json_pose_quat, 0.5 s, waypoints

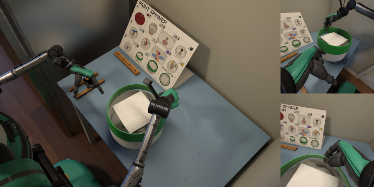R 616 -121 184, 5 50 -87, 99 -12 -2, 0, tips 15 40 125, 19 53 125, 5 55 125, -13 54 121, -27 52 109. L 394 99 172, -32 -55 -77, -86 51 -1, 72, tips 15 12 123, 15 -106 124, 6 -44 74, -10 -41 66, -20 -34 61. Base. Camera 182 -483 1096, 35 40 -85, 76 -65 1
{"right": {"position": [0.616, -0.121, 0.184], "rotation": [0.178, -0.726, -0.637, -0.188], "gripper": 0.000, "thumb": [0.015, 0.040, 0.125], "index": [0.019, 0.053, 0.125], "middle": [0.005, 0.055, 0.125], "ring": [-0.013, 0.054, 0.121], "little": [-0.027, 0.052, 0.109]}, "left": {"position": [0.394, 0.099, 0.172], "rotation": [0.295, 0.466, -0.817, 0.172], "gripper": 0.072, "thumb": [0.015, 0.012, 0.123], "index": [0.015, -0.106, 0.124], "middle": [0.006, -0.044, 0.074], "ring": [-0.010, -0.041, 0.066], "little": [-0.020, -0.034, 0.061]}, "base": [0.000, 0.000, 0.000]}

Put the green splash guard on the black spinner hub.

{"right": {"position": [0.618, -0.122, 0.167], "rotation": [0.204, -0.731, -0.630, -0.168], "thumb": [0.024, 0.075, 0.105], "index": [0.020, 0.039, 0.118], "middle": [0.005, 0.043, 0.118], "ring": [-0.013, 0.052, 0.120], "little": [-0.027, 0.051, 0.109]}, "left": {"ring": [-0.010, -0.041, 0.065], "little": [-0.019, -0.034, 0.061]}}
